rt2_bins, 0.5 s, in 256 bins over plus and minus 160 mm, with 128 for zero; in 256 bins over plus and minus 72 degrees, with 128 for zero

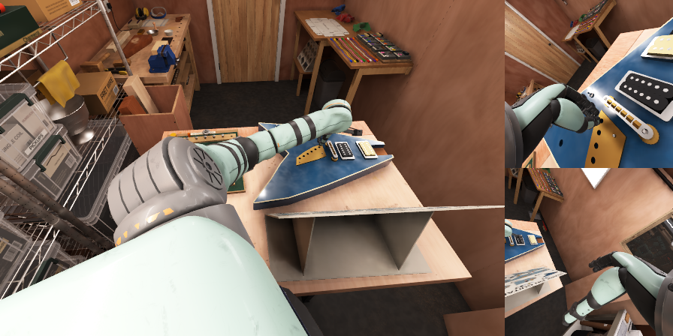R 340 38 574, 0 0 -100, 100 0 0, 81, tips 13 -10 103, 18 89 104, 3 90 105. L 543 458 74, 0 0 -100, -57 -82 0, 1, tips 13 -32 104, 20 -44 105, 6 -48 105. Base. Head 60 49. Camera 33 70 604, 32 57 -75, 87 -50 0

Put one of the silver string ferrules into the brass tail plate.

0 128 128 128 128 128 128 0 128 128 128 128 128 128 128 128 128 128 128 123 128 128 128 255 128 128 128 128 128 128 128 128 128 128 128 128 128 128
